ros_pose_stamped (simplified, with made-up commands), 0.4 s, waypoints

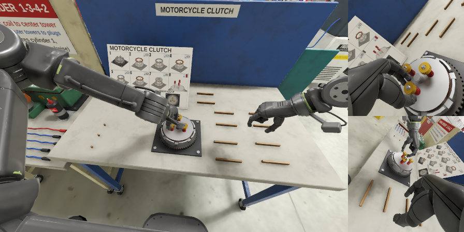R 426 -251 152, 0 0 -100, 34 94 0, 27, tips 13 12 105, 12 66 105, 5 37 62, -8 34 55, -18 33 50. L 450 51 99, -1 0 -100, -96 26 1, 27, tips 12 -19 104, 20 -60 106, 5 -58 105, -8 -34 55, -18 -33 50. Base. Camera 132 8 509, 66 7 -75, 10 -99 0
right_pose: {position: {x: 0.4257, y: -0.2507, z: 0.1519}, orientation: {x: 0.173, y: 0.985, z: 0.002, w: 0.001}}
right_gripper: {position: 0.0265}
right_thumb: {thumb_x: 0.0127, thumb_y: 0.0121, thumb_z: 0.1045}
right_index: {index_x: 0.0124, index_y: 0.0659, index_z: 0.1049}
right_middle: {middle_x: 0.0053, middle_y: 0.0366, middle_z: 0.0620}
right_ring: {ring_x: -0.0083, ring_y: 0.0338, ring_z: 0.0554}
right_little: {little_x: -0.0180, little_y: 0.0329, little_z: 0.0501}
left_pose: {position: {x: 0.4504, y: 0.0513, z: 0.0989}, orientation: {x: 0.607, y: -0.795, z: -0.003, w: 0.001}}
left_gripper: {position: 0.0269}
left_thumb: {thumb_x: 0.0122, thumb_y: -0.0194, thumb_z: 0.1043}
left_index: {index_x: 0.0202, index_y: -0.0596, index_z: 0.1056}
left_middle: {middle_x: 0.0052, middle_y: -0.0584, middle_z: 0.1047}
left_ring: {ring_x: -0.0084, ring_y: -0.0340, ring_z: 0.0553}
left_little: {little_x: -0.0182, little_y: -0.0325, little_z: 0.0502}
base: {forward: 0.0000, left: 0.0000, turn_left: 0.000}

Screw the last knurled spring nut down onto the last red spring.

right_pose: {position: {x: 0.4255, y: -0.2514, z: 0.1518}, orientation: {x: 0.173, y: 0.985, z: 0.003, w: 0.002}}
right_gripper: {position: 0.0268}
right_thumb: {thumb_x: 0.0125, thumb_y: 0.0119, thumb_z: 0.1045}
right_index: {index_x: 0.0124, index_y: 0.0661, index_z: 0.1050}
right_middle: {middle_x: 0.0045, middle_y: 0.0366, middle_z: 0.0622}
right_ring: {ring_x: -0.0075, ring_y: 0.0338, ring_z: 0.0553}
right_little: {little_x: -0.0177, little_y: 0.0322, little_z: 0.0502}
left_pose: {position: {x: 0.4499, y: 0.0512, z: 0.0986}, orientation: {x: 0.607, y: -0.795, z: -0.003, w: 0.000}}
left_gripper: {position: 0.0218}
left_thumb: {thumb_x: 0.0122, thumb_y: -0.0235, thumb_z: 0.1043}
left_index: {index_x: 0.0202, index_y: -0.0536, index_z: 0.1056}
left_middle: {middle_x: 0.0052, middle_y: -0.0541, middle_z: 0.1051}
left_little: {little_x: -0.0180, little_y: -0.0325, little_z: 0.0503}
base: {forward: 0.0002, left: 0.0001, turn_left: 0.000}
